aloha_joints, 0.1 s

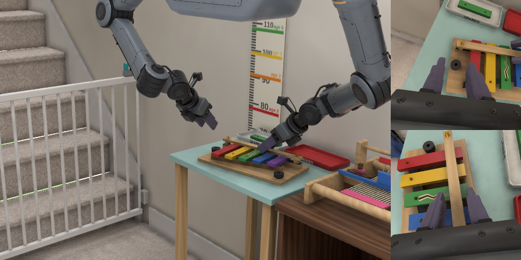R joints 26 9 -67 68 -44 -12 -169, 328 150 59, -11 72 -69, 99 15 -1, 38. L joints -3 61 -95 120 75 -36 -139, 214 302 123, 70 10 -71, 14 -99 0, 38. Torso joints 588. Base. Camera -933 -908 622, 64 71 -30, 74 -67 1
[-0.060, 1.070, -1.650, 2.099, 1.309, -0.630, -2.433, 0.40, 0.461, 0.159, -1.173, 1.190, -0.770, -0.201, -2.952, 0.40, 0.588, 0.000, 0.000, 0.000]

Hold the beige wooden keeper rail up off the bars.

[-0.059, 1.070, -1.650, 2.099, 1.308, -0.630, -2.433, 0.40, 0.469, 0.159, -1.192, 1.181, -0.758, -0.188, -2.947, 0.40, 0.588, 0.000, 0.000, 0.000]
